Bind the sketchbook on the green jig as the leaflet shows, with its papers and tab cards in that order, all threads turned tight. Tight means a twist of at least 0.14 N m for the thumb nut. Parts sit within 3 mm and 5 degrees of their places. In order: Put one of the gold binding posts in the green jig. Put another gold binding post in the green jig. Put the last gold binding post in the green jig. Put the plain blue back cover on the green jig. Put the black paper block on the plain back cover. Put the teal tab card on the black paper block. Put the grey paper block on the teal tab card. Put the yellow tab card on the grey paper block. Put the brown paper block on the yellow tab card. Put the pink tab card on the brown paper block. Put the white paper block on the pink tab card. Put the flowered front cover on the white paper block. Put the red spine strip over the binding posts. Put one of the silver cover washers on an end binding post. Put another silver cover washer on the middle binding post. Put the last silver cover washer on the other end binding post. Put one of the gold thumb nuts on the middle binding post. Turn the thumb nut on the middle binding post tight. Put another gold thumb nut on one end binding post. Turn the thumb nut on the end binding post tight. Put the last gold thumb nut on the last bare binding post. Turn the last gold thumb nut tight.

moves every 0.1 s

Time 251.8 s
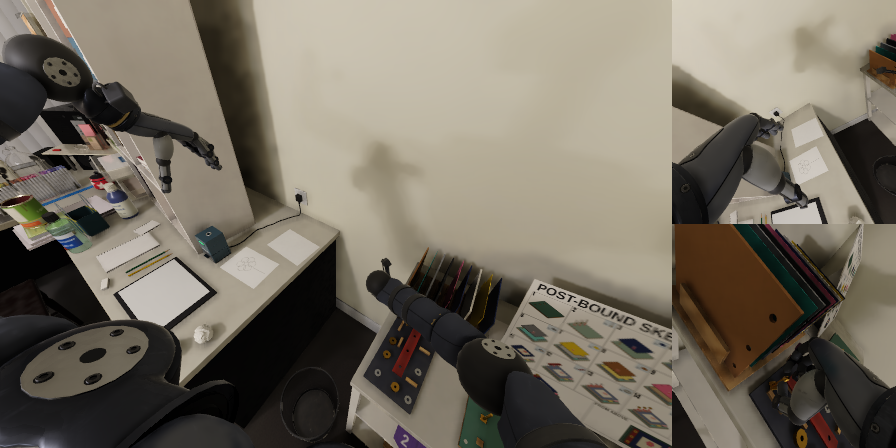C540 R560675342509600499598491482006t518532606i518563608m507543574r490540566l478539559e557595280 L422556361500600500452500412096t515512623i521394624m504394625r487393622l472396602e374535275

hold
Rt500504501i501495500
hold
Rt500504500i501495500
Ri500495500
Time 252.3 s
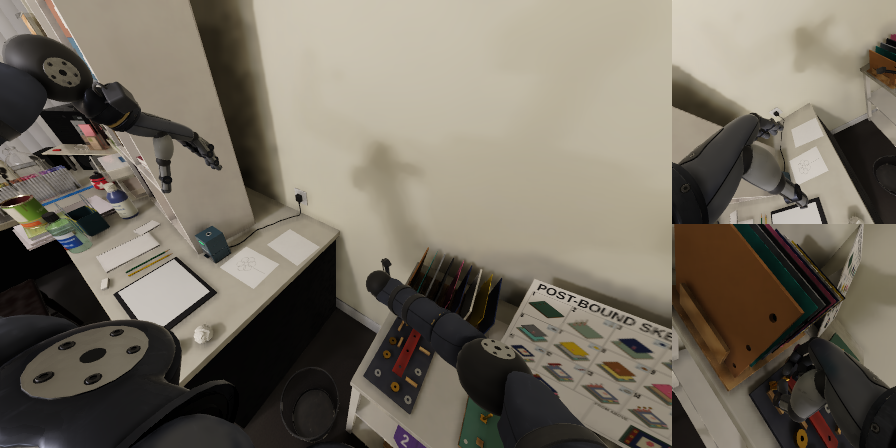C540 R560675342509600499598491482001t518535607i519558608m507543574r490540566l478539559e557595280 L422556361500600500452500412096t515512623i521394624m504394625r487393622l472396602e373535275

Ri500495500
Rt499501500i500495500
Rt500502500i501496499
Rt500499499i500499499
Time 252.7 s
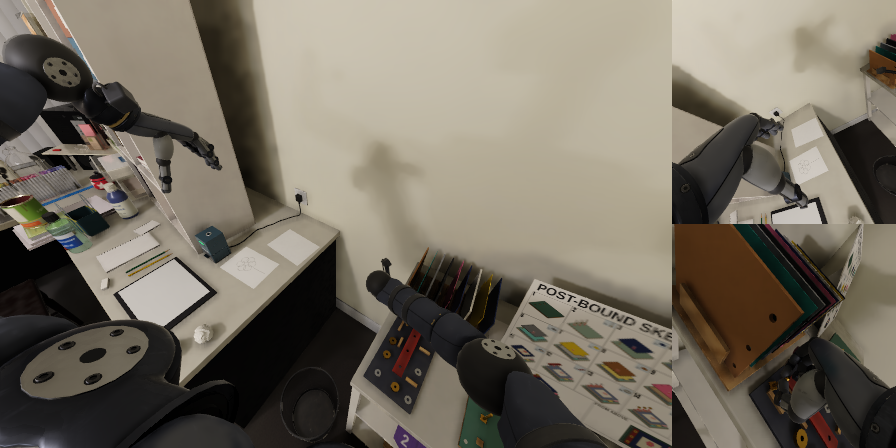C540 R560675342509600499598491482000t517537607i519553609m507543574r490540566l478539559e557595280 L422556361500600500452500412096t515512623i521394624m504394625r487393622l472396602e374535275

Rt500501498i500498498m500500498r500500498l501500498
Rm500500497r500500497
Rt500503499i500497499l501500497
Rm500500497r500500497
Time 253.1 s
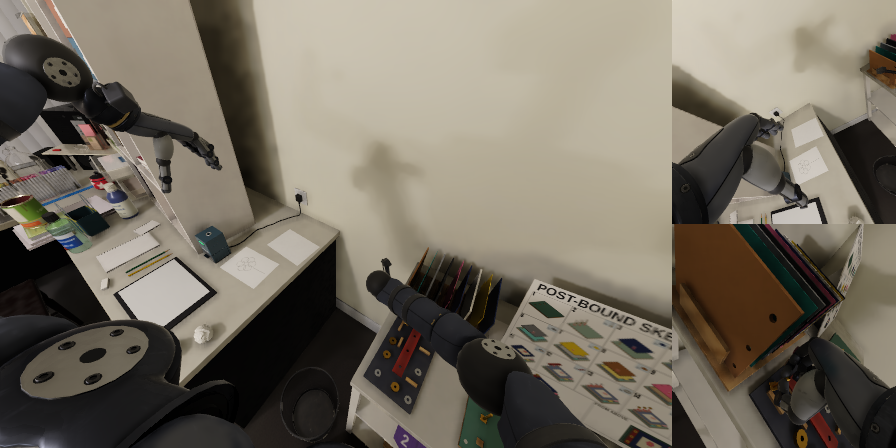C540 R560675342509600499598491482000t517536606i519553608m507543572r490540564l479539558e557595280 L422556361500600500452500412096t515512623i521394624m504394625r487393622l472396602e374535275

Rl500501498
R500498500t501503499m500500498r500501498
R500491500
R500483499
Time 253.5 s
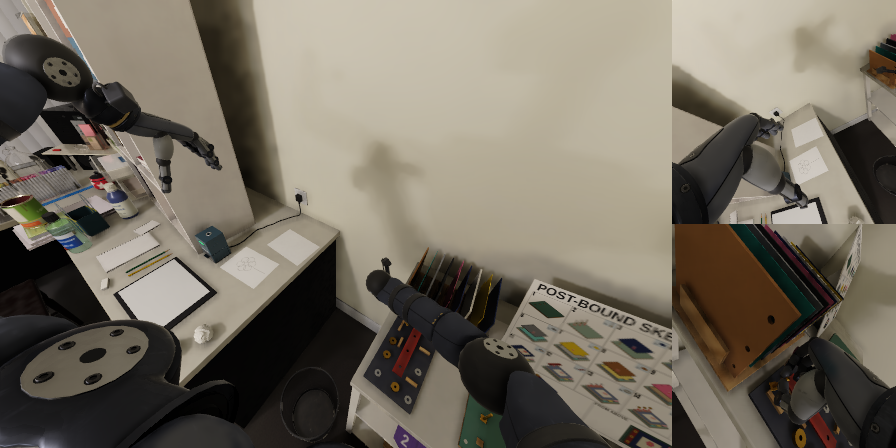C540 R559674342509600499598491482000t517536606i519553608m507544569r490541561l479540555e559594280 L422556361500600500452500412096t515512623i521394624m504394625r487393622l472396602e374535275

R501475498500498500500
R503471494500496500500
R508476481500495500500
R513485465500493500500
